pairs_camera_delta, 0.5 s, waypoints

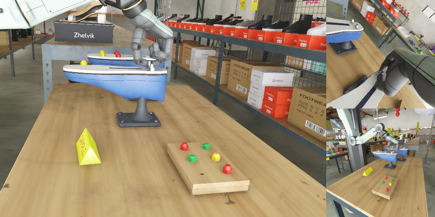R -36 -118 861, -7 95 29, 82 -11 56, 2, tips 23 40 128, 25 71 131, 8 52 86, -13 48 76. Base. Camera 297, 6 -96 -29

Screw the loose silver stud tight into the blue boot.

position x=-3 y=+0 z=-1 rotation rx=-2.9 ry=+36.6 rz=+11.0 grip=-2 thumb thumb_x=+1 thumb_y=+8 thumb_z=-4 index index_x=+1 index_y=-11 index_z=-5 middle middle_x=+0 middle_y=+0 middle_z=-8 ring ring_x=+0 ring_y=+1 ring_z=-6 | base forward=+0 left=+0 turn_left=+0.0
